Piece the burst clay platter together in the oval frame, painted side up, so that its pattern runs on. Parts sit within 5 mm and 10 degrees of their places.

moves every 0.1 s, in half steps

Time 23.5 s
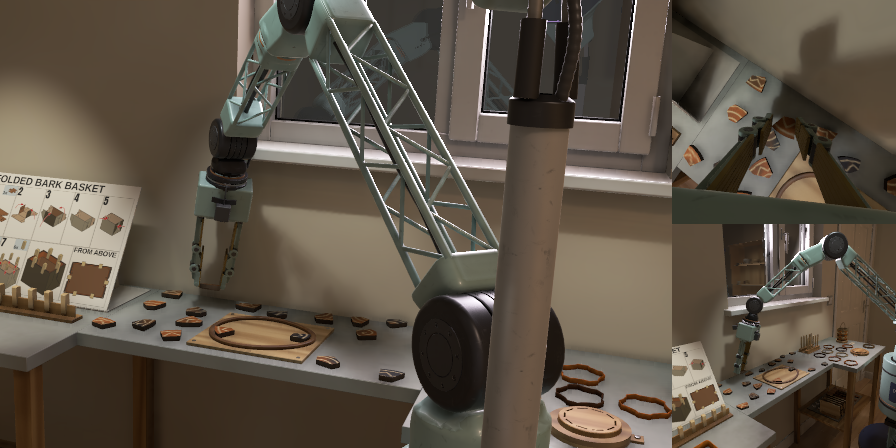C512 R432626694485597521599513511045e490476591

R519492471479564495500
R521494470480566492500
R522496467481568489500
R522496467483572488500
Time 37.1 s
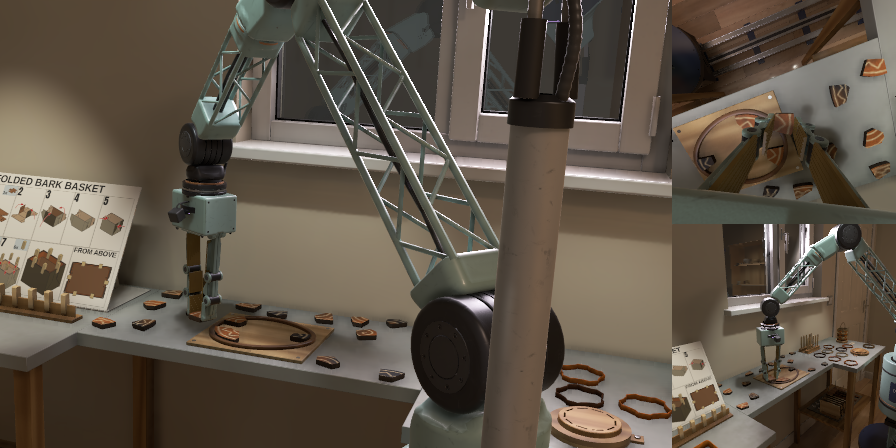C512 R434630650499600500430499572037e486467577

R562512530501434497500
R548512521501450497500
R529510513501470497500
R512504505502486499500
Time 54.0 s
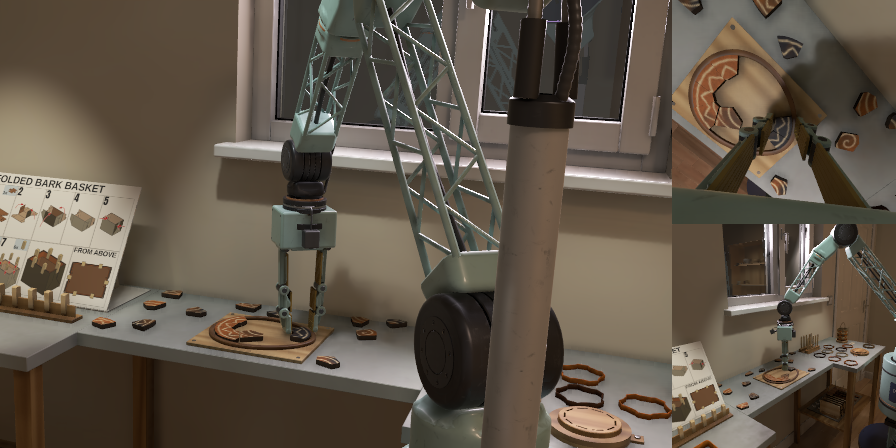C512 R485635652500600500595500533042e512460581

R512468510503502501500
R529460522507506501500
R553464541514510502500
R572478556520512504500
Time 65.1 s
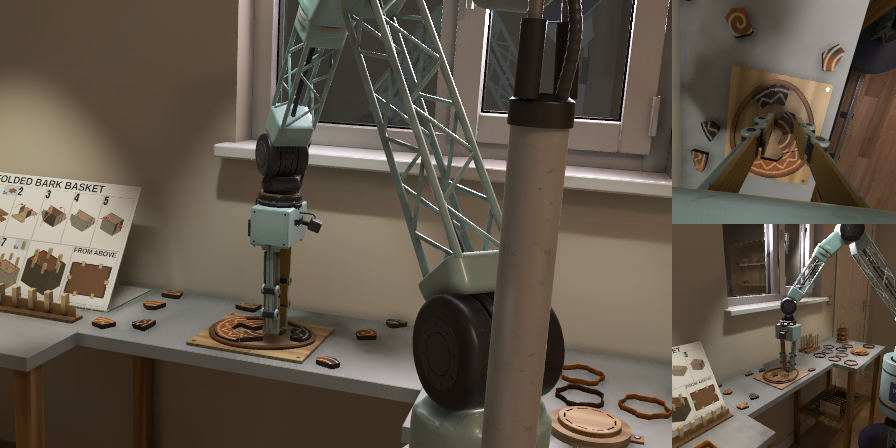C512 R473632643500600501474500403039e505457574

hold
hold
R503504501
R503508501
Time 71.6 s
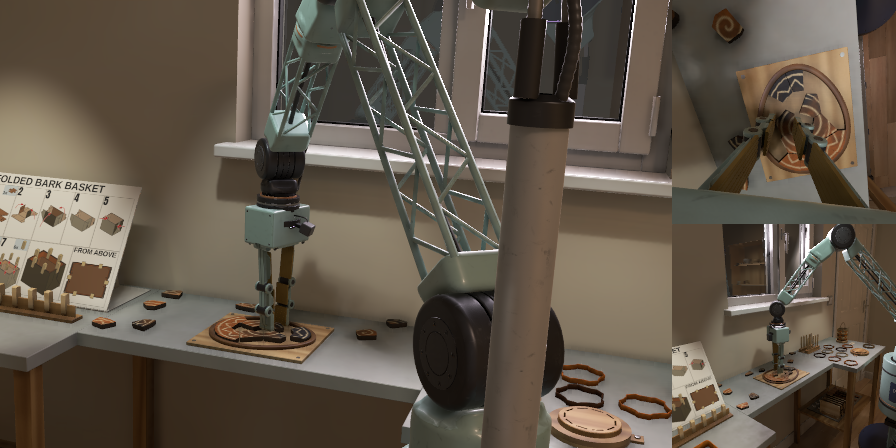C512 R471636657500600500439500420034e504465584

hold
hold
R500498500
R500492500
R502482499500498500517
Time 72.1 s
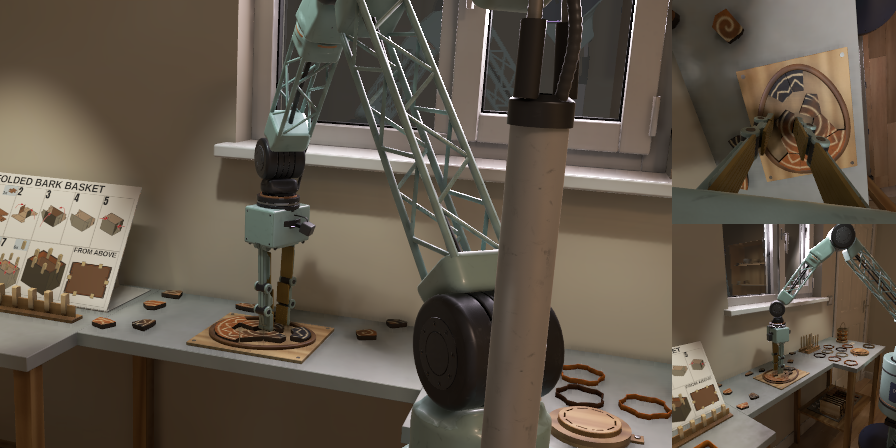C512 R471636657500600500439500420041e504464584

R518468500502490499500
R540460505503480496500
R575462508504462494500
R604474511506448490500
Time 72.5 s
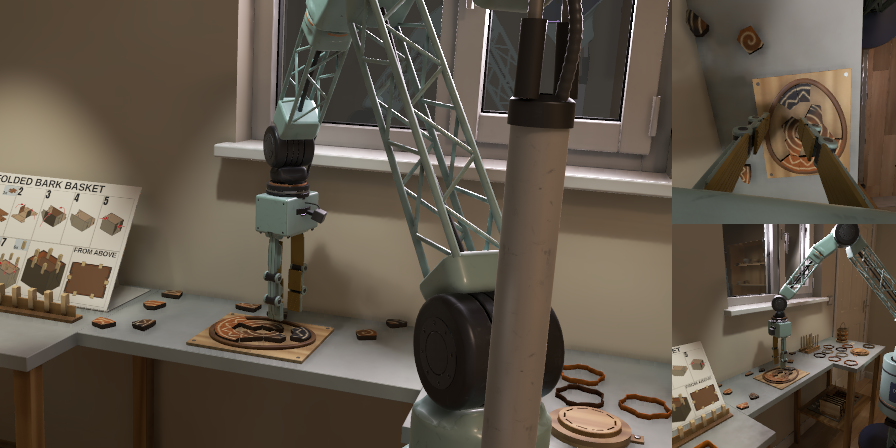C512 R477629658501600502448502415058e509459580

R622480513508440489500
R627486513507436488500
R628492515505436484500
R627496513505436482500
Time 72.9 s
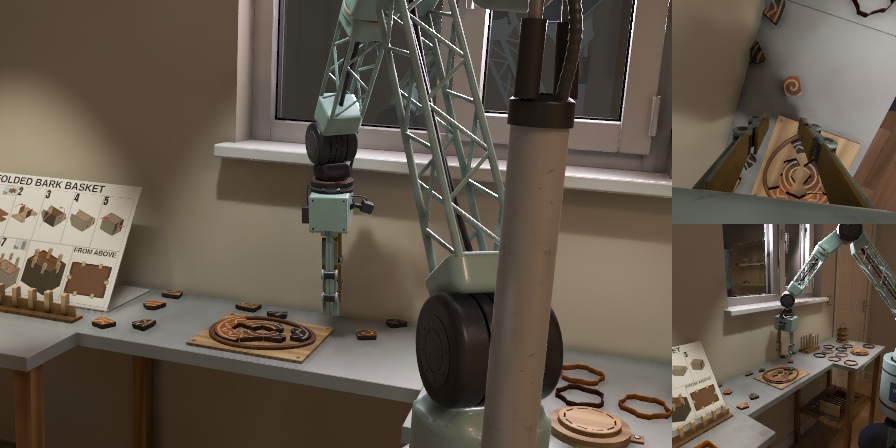C512 R505625660506599509495510401058e522454577

R628502515505436479500
R629506512505436479500
R630512514505436478500
R630516514502438477500
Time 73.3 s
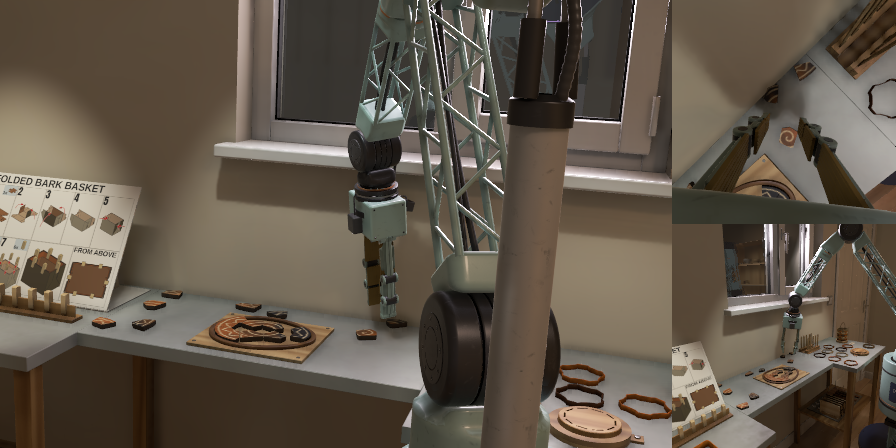C512 R531626663511598517542511410058e534451576

R625522514501440475500
R618526513501444475500
R589524509501456479500
R559520507501472484500
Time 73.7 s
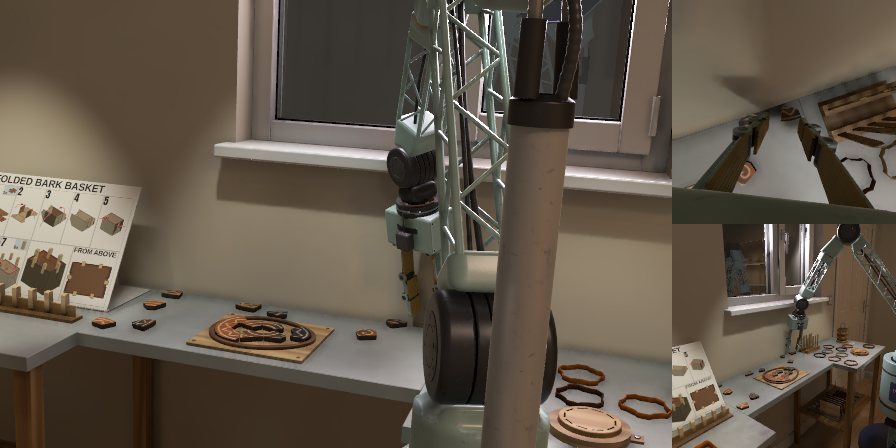C512 R553631665516596522572504431058e544453579

R529510504
R508502503502496495500
R499498503501500497500
hold
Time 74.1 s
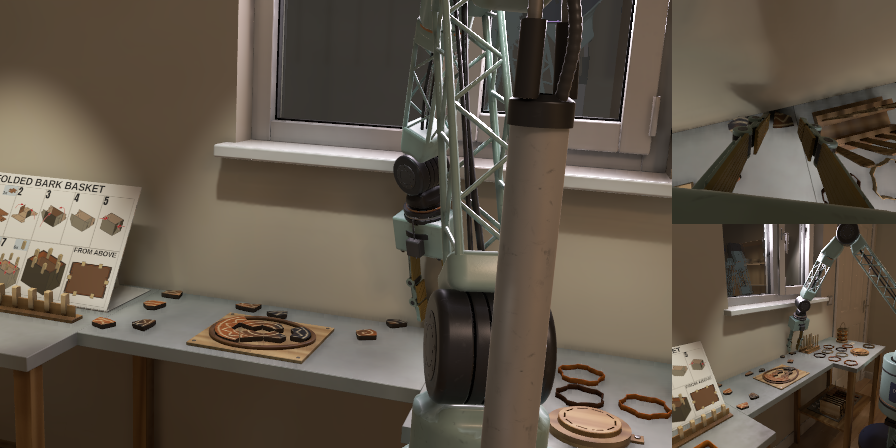C512 R558633666518595525579501438058e545454580

hold
R500512500
R503524501
R503528501
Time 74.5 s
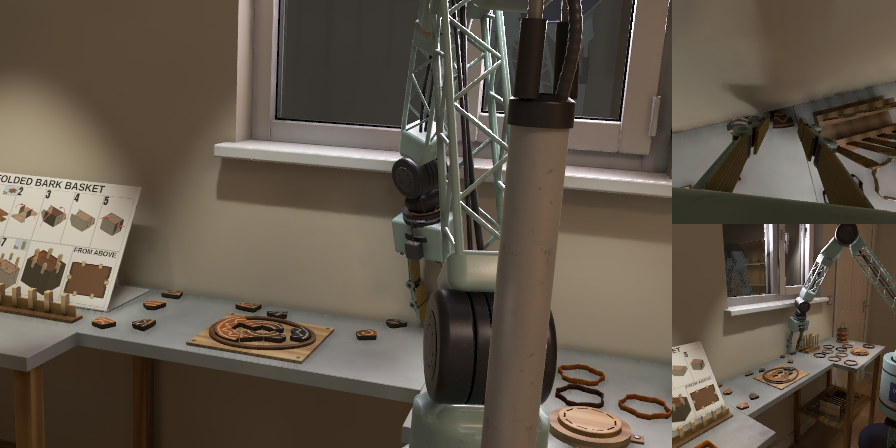C512 R558635666519595524578500437058e545455582

R500520500
R500512500
R500508500500500500483
R500502500
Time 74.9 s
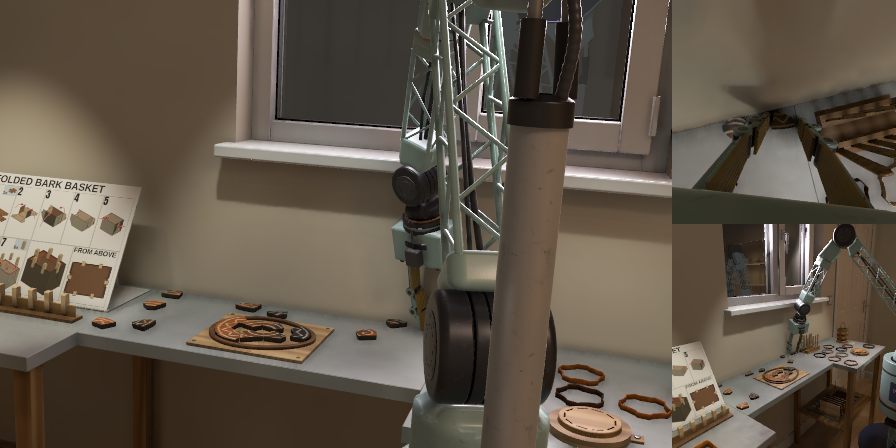C512 R559638666519595524578500437058e545457584

hold
hold
R500498500
R500490500
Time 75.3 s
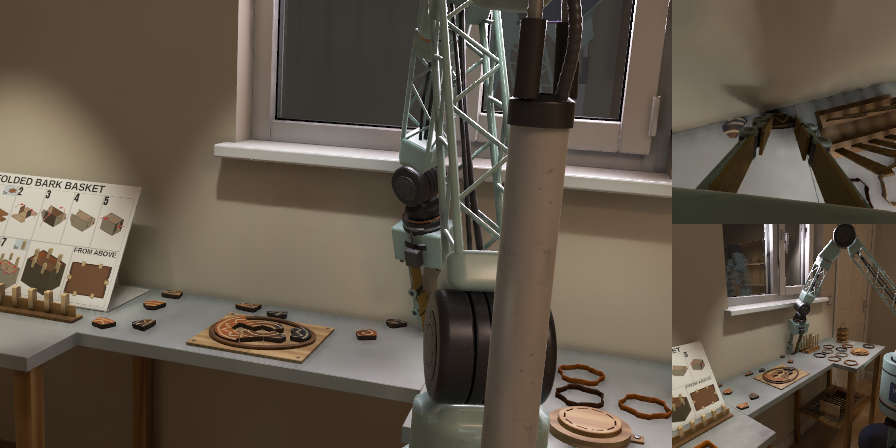C512 R559638666519595524578500437044e545457584

R497478499
R483464493500496500500
R461456484500492500500
R427460469497486499500
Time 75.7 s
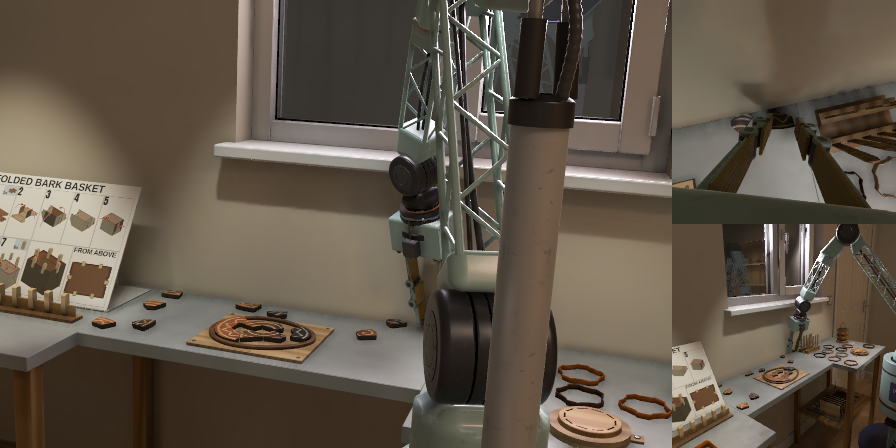C512 R556633665519595525579501439044e543453579

R396472457497482499500
R378484451498478501500
R373488447496476502500
R372494445496474504500
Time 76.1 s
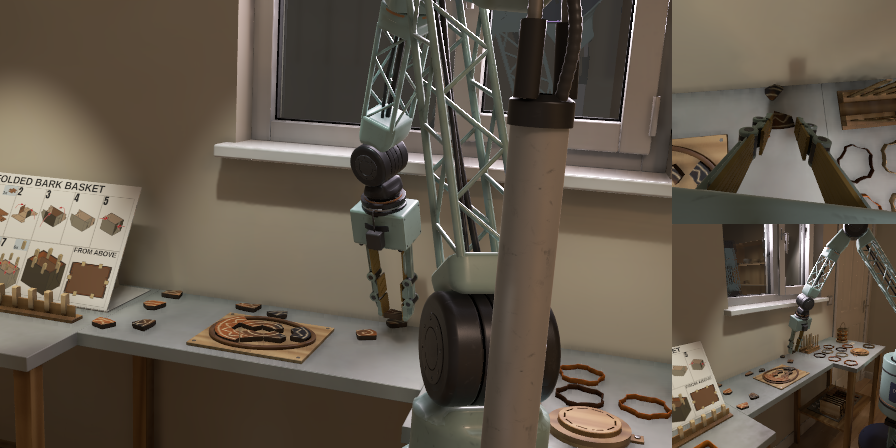C512 R535627657517595527586499450044e531447569

R372498445496474504500
R373502447497474504500
R373508447497474504500
R372512445497476504500
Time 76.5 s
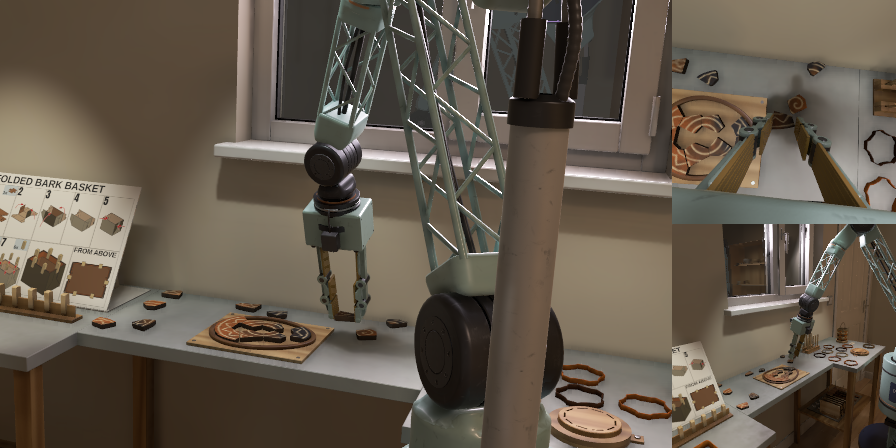C512 R506626645512595529595498468044e518445562

R372516445498476505500
R373520447498474505500
R382524451497476504500
R411524459497482504500
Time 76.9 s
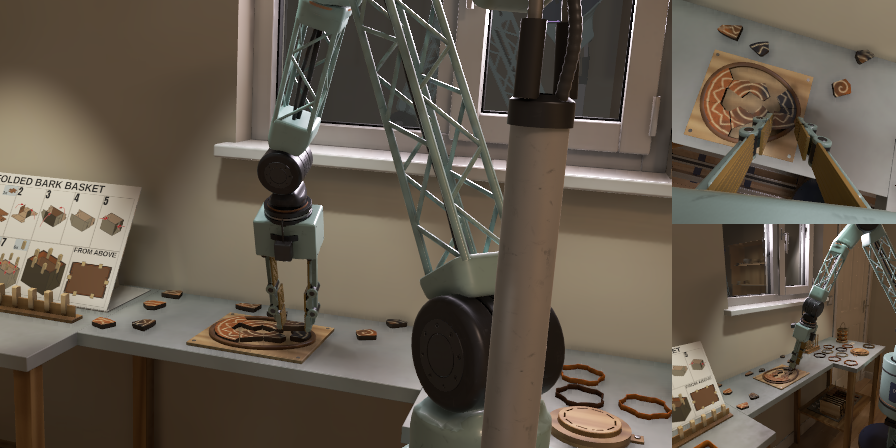C512 R483628636507595531598499482044e505446558

R442522473499488503500
R471516487498492505500
R491508495
hold
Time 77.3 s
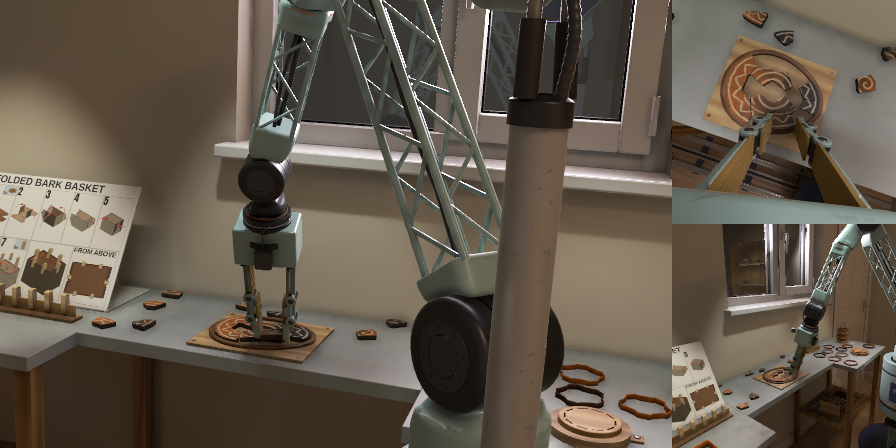C512 R472632631504595531600499490044e500448558

hold
R498504501
R496510500
R497512499
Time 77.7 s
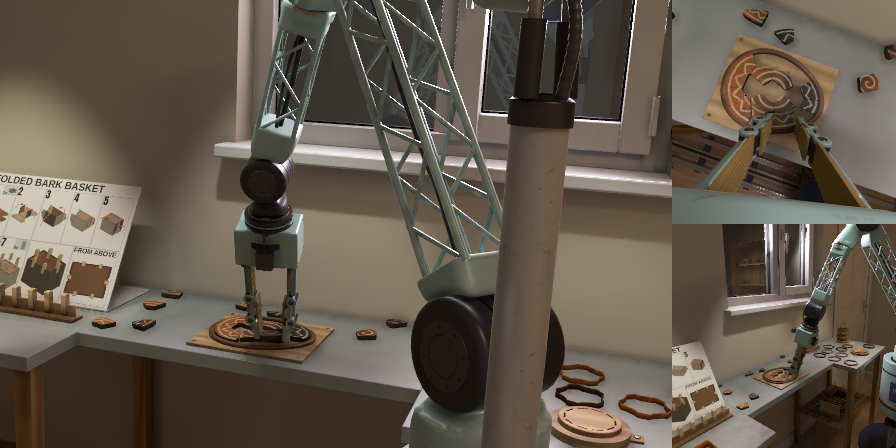C512 R472632631503595530600500490044e500448558

R500512500
R502508499
R502508499
R502504499
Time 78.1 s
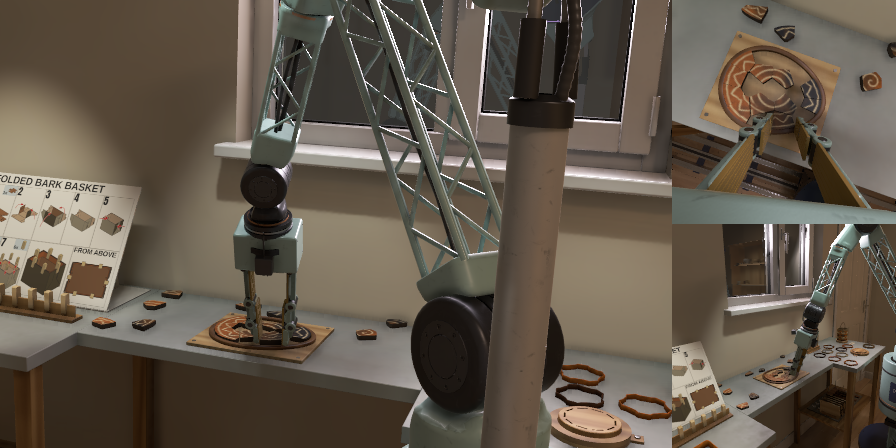C512 R472635631503595530600500490044e499449560

R502502499500502500510
R500500500500502500506
R500500500
hold
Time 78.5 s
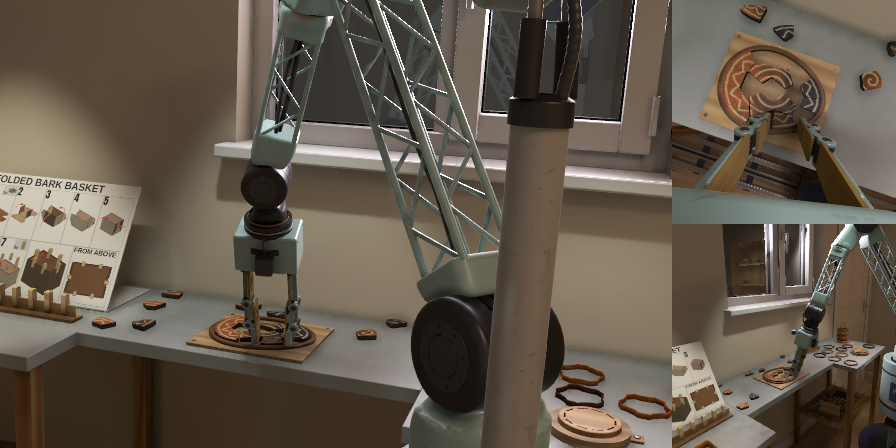C512 R472635631503595531599500489054e499450560

hold
R500492500
R503482501500500500506
R515470508498498501500
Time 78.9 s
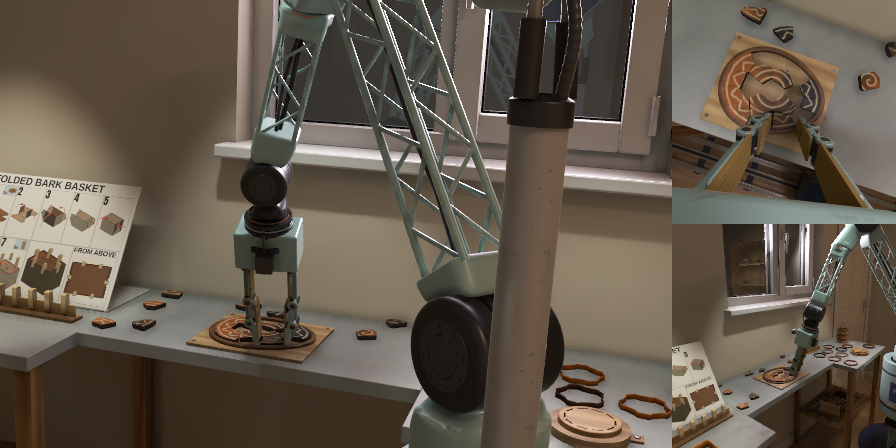C512 R472634631503595531599500489050e500449559

R529464519496496500500
R550468529493494499500
R562480536490494498500
R573492544488494499500
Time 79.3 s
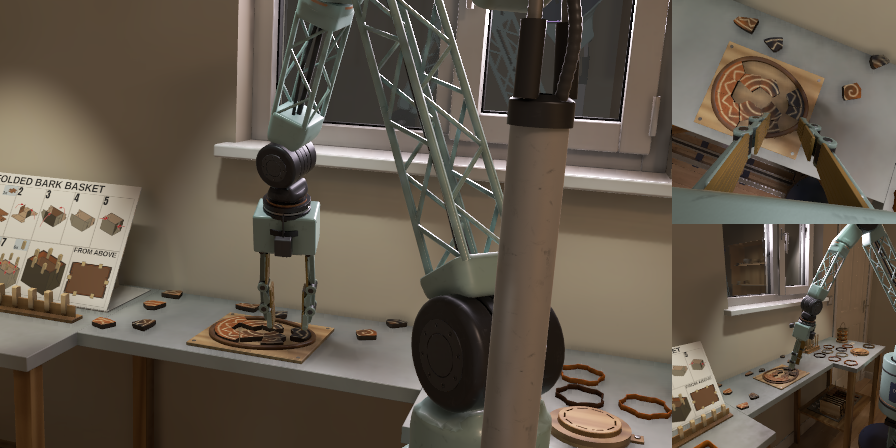C512 R481627636502596526600499493056e509446559

R579496548488492499500
R584498552488492499500
R592506555488492499500
R596512560487490500500
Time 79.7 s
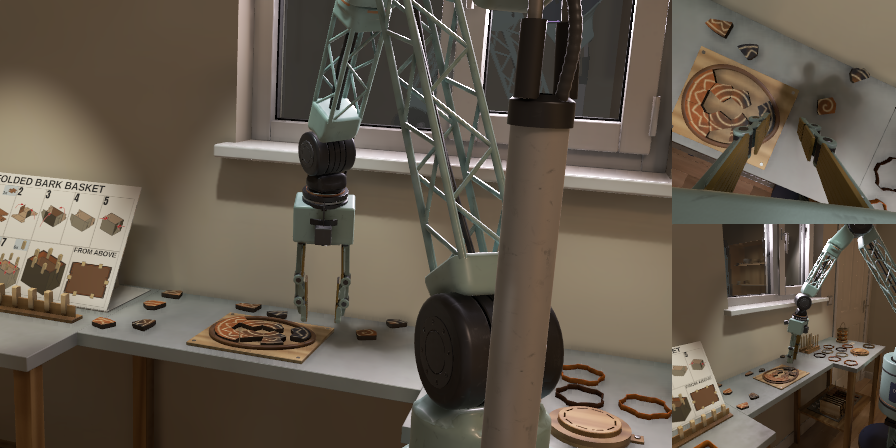C512 R496627645501598519600500498056e520448567

R601520560487490500500
R595524556488490499500
R575526543492494497500
R551524531496496496500
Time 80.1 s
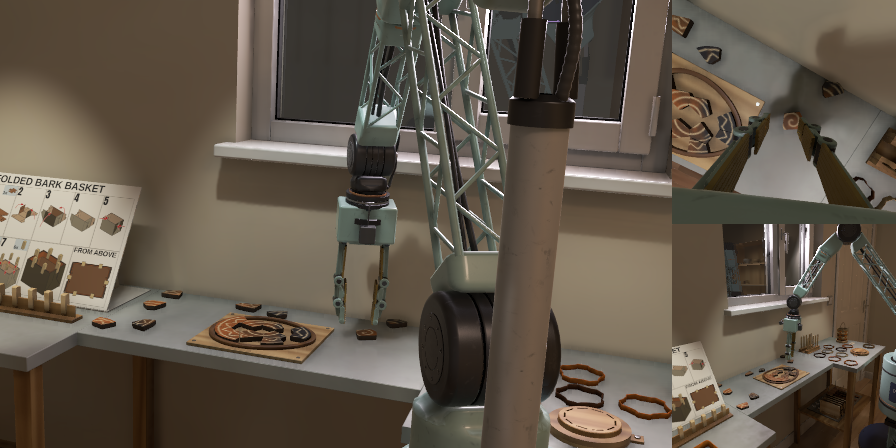C512 R518632658498600507600502505056e532454580

R525514514
R509506505501498497500
hold
hold
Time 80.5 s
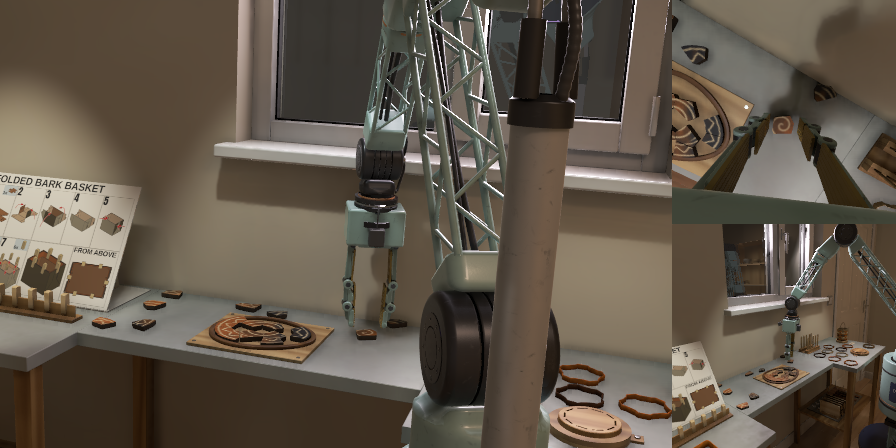C512 R521633660499600506600501506056e533456582

hold
hold
R499510498
R499518498
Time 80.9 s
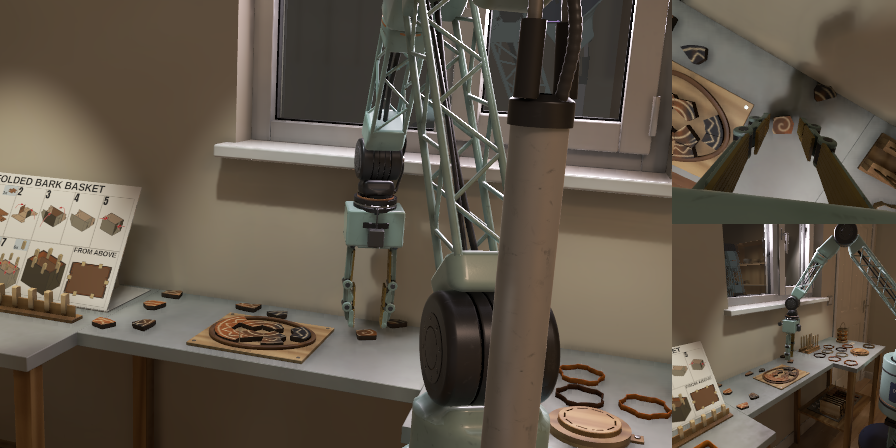C512 R521634659499600507600500506056e533456582

R499522498
R498516501
R498510501
R500506500500500500483
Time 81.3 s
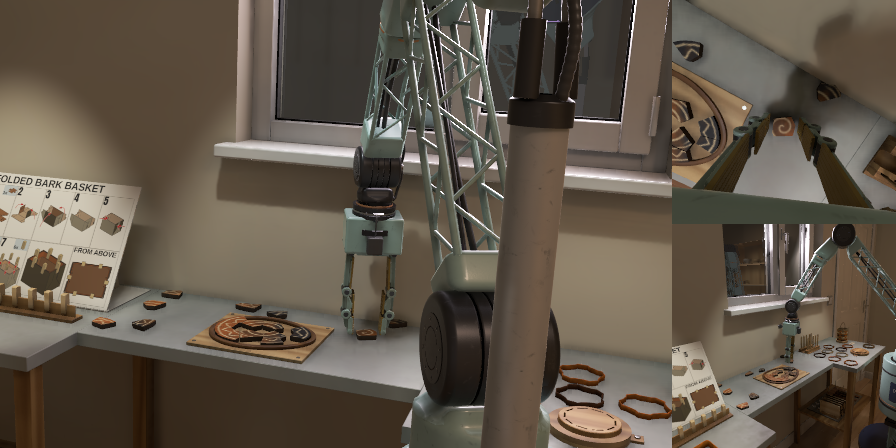C512 R521638659499600507600500506056e532458585

hold
hold
hold
hold
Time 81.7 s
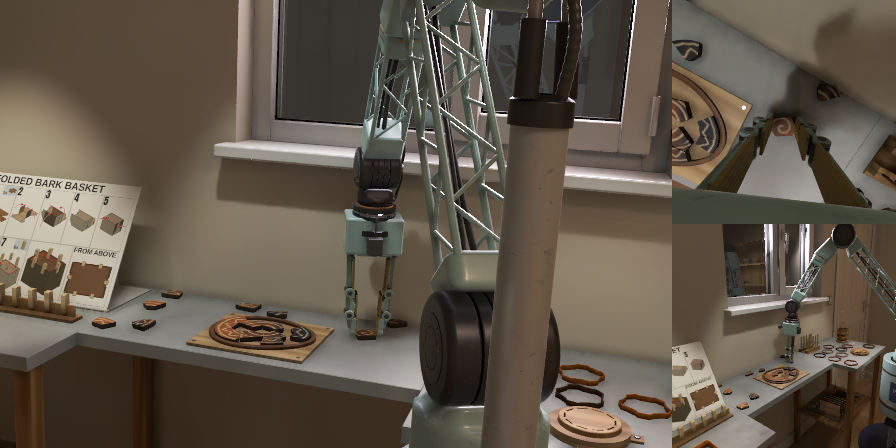C512 R521638659499600507600500506043e532458585

hold
hold
R500492500
R498480501500498500500
R488464499499486498500
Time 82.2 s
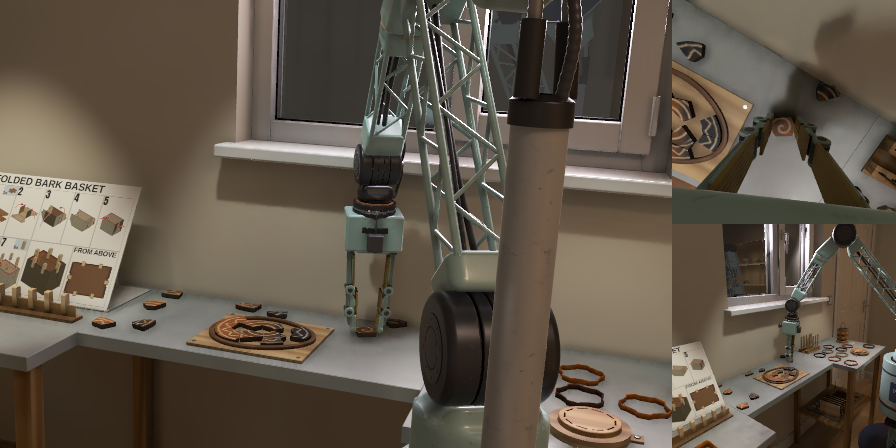C512 R520635659499600507600500508043e532457584

R473458495499470498500
R451464491498446496500
R433478486496424497500
R421488485495410498500
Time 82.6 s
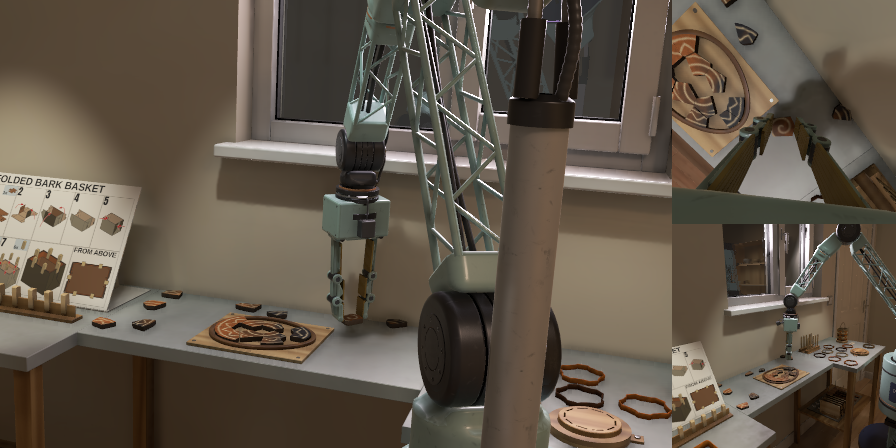C512 R509629657500600505587498549043e528454579

R419490484496408500500
R419492484496408502500
R419496484496410502500
R421500485497410504500
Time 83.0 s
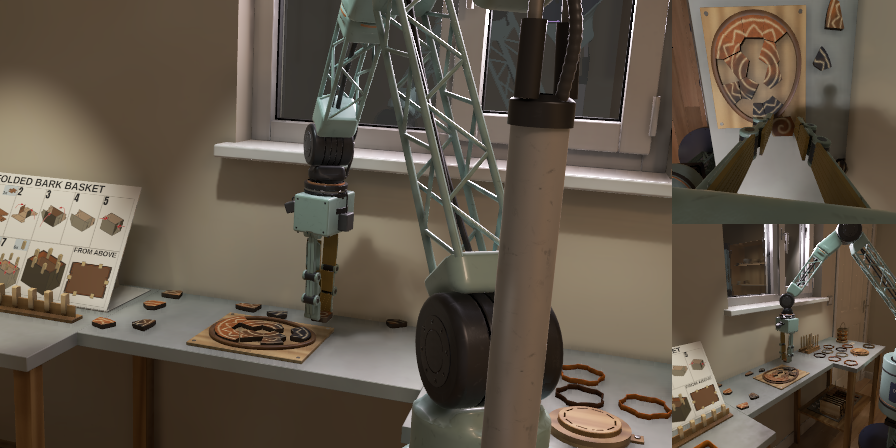C512 R493627654499600502538499592043e519455577

R421502485497410504500
R421506485496410504500
R421508485496410506500
R421512485498410505500
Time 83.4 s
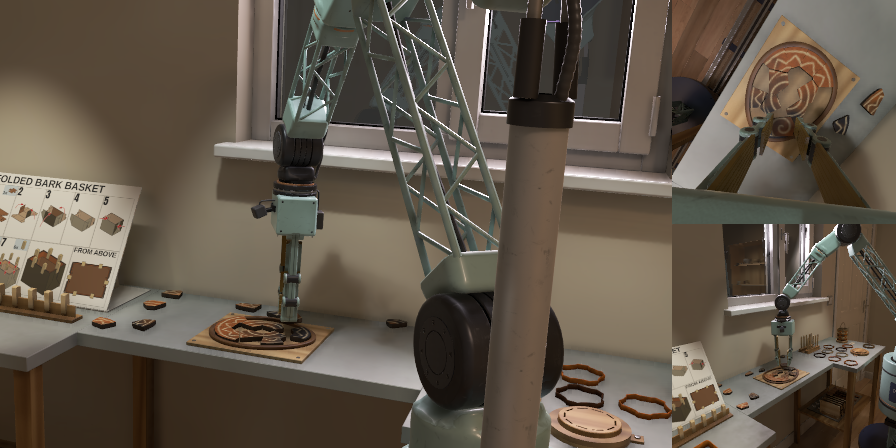C512 R476629651497600497474502597043e511458578

R423514484499412507500
R437516489499428507500
R456516493499450507500
R475508495499472507500
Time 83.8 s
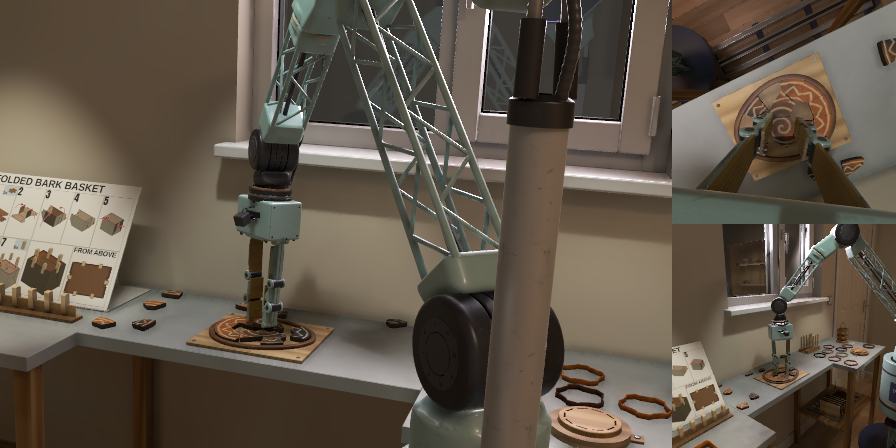C512 R465632649496600496434501575043e503461579

hold
R500500500
hold
hold
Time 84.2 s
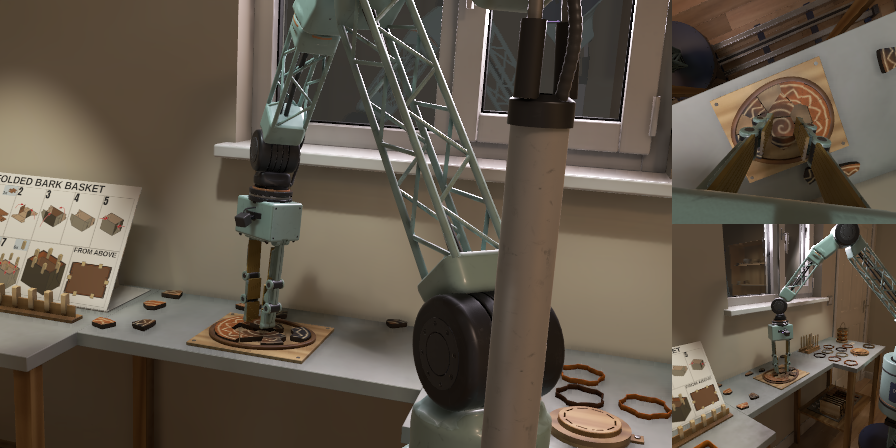C512 R464632649494600495432500573043e503461580

R502504499501502497500
R504508500501504497500
R503510501500504500500
R503508501
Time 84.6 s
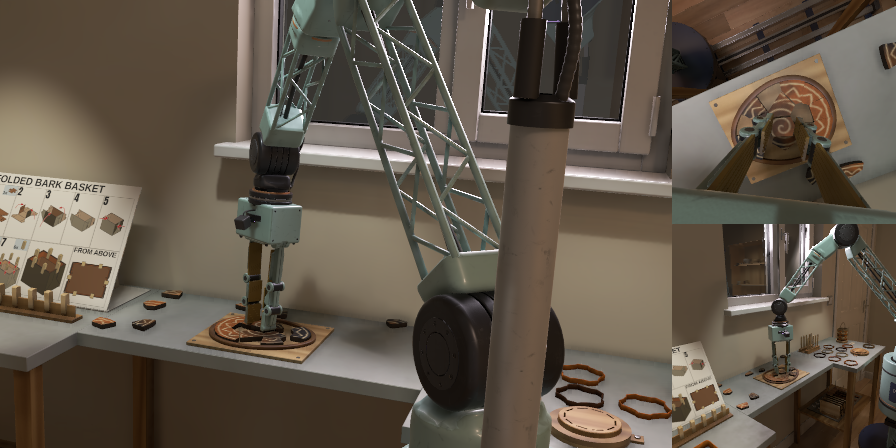C512 R465633649495600496434500575043e503462580

R500506500
R500506500
R500506500
R500504500500500500510
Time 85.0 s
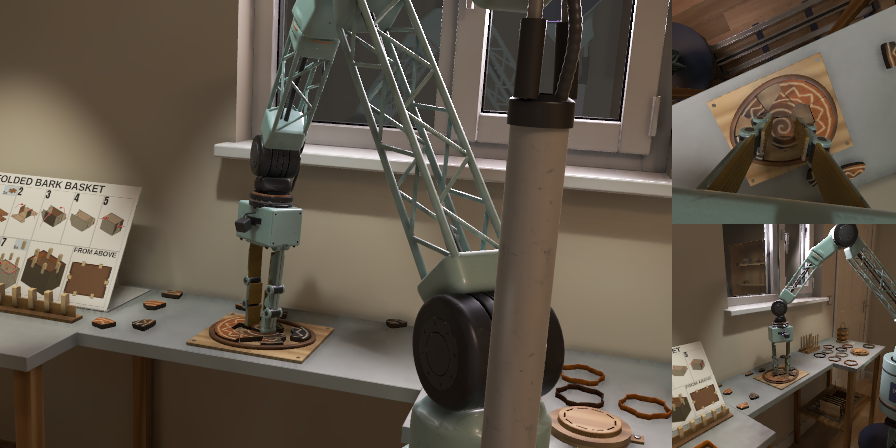C512 R465634649495600495434500575043e503462581

R499500498500500500506
hold
R500500500
hold
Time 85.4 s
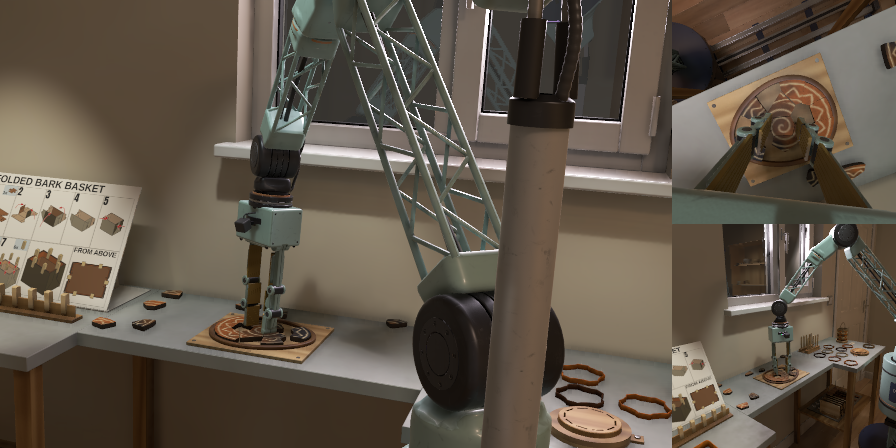C512 R465634649495600495434500575049e503462581

R500496500
R500486500500500500510
R491472509502510499500
R480462523504524498500
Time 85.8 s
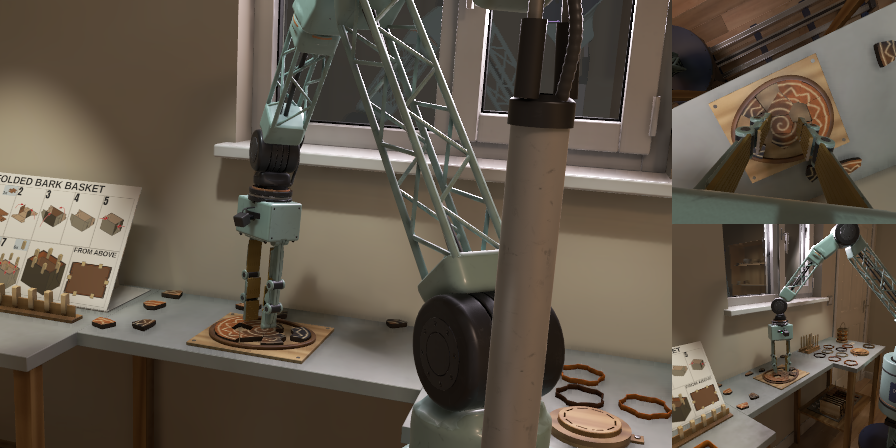C512 R464632649495600496436500576052e503461580

R462464541505544497500
R447474555505558497500
R438484564505566497500
R438490564508570498500
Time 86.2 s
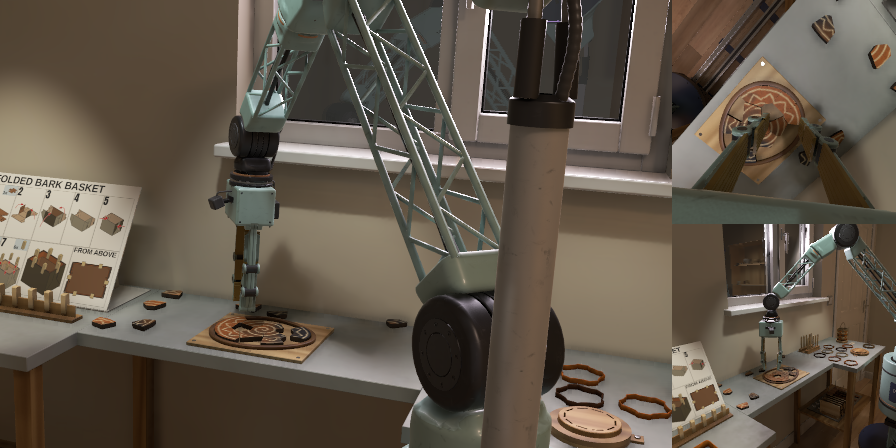C512 R453625661497600501474498597059e498463580

R438492564512570501500
R438494564513568503500
R437498567512568505500
R437500567512570507500
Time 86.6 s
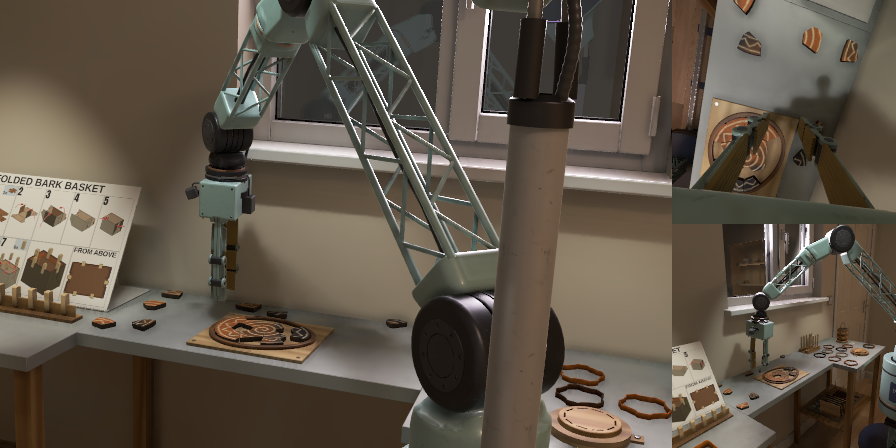C512 R442624673498600508517493598059e491470584

R438502569512572507500
R437504567513570509500
R437508567514568511500
R437512567514570511500
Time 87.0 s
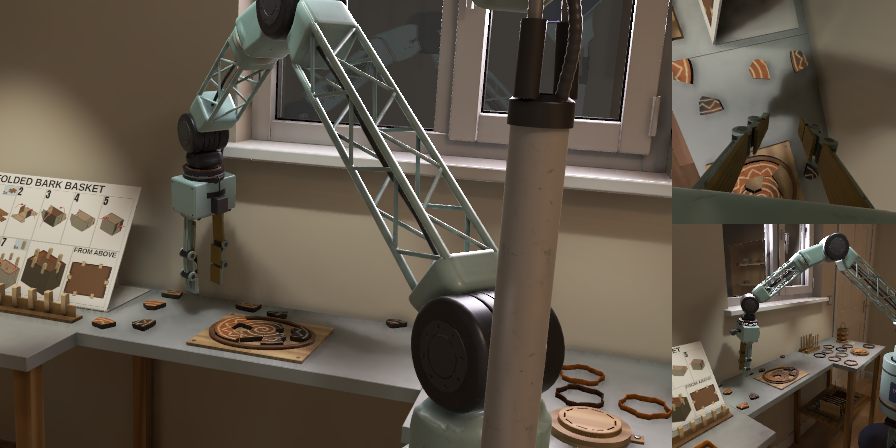C512 R428625688500599516568488572059e483479589

R434514570515570513500
R432518569516572514500
R434520570517572516500
R433524571518572518500
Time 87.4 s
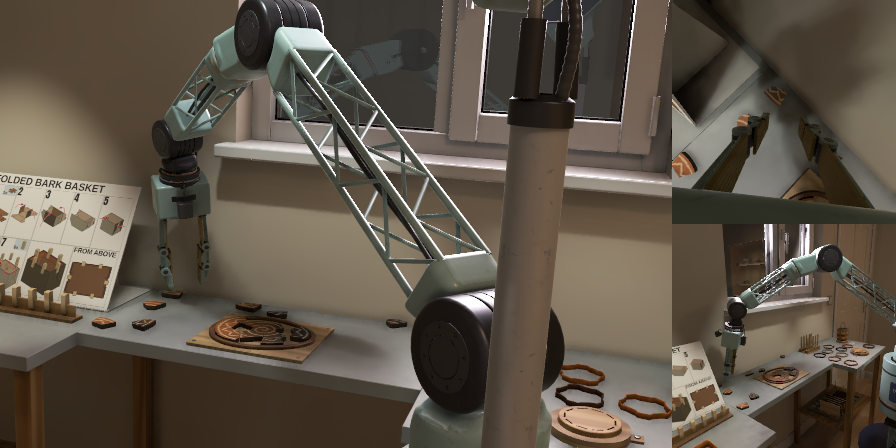C512 R414628703502597524596492527059e473492595

R439526566518566518500
R451524553514550515500
R469518536512532512500
R485512519508516507500
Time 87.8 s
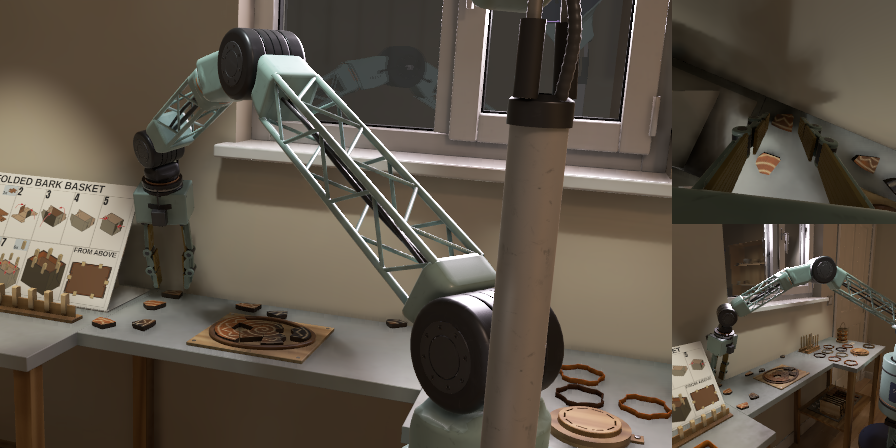C512 R406632712503596529600498495059e466504599

R496502504
hold
hold
R502512499
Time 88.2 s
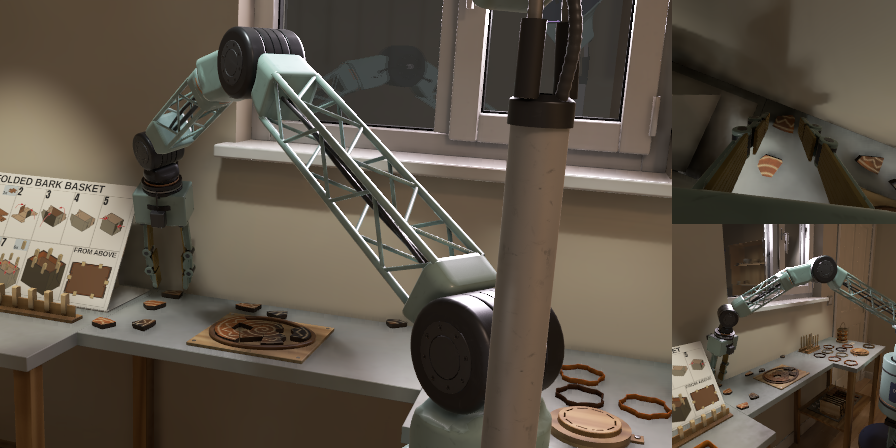C512 R405633712502595531600500493059e466504599

R501524497
R499528498
R500522500
R500512500
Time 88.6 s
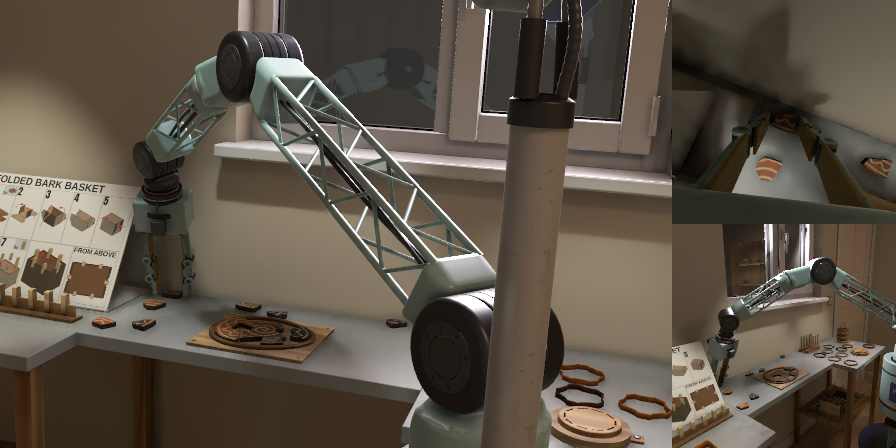C512 R405638712502595531600500493059e465506599

R500506500500500500483
hold
hold
hold
